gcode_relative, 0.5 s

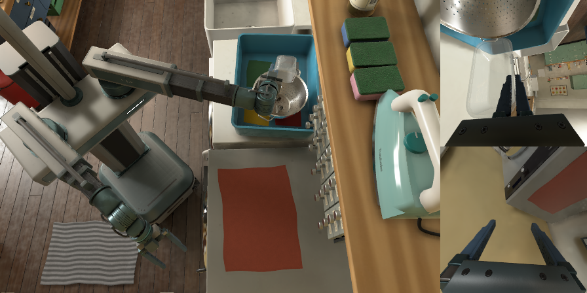R 681 -121 203, 65 5 -76, 14 97 18, 80. L 463 629 290, -46 80 -39, -87 -48 4, 7. Camera 875 -4 1273, -31 24 -92, 71 70 -6

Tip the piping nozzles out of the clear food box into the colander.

T2 G91 G1 X3.3 Y-5.1 Z20.3 A4.1 B3.2 C-2.5 S4.1
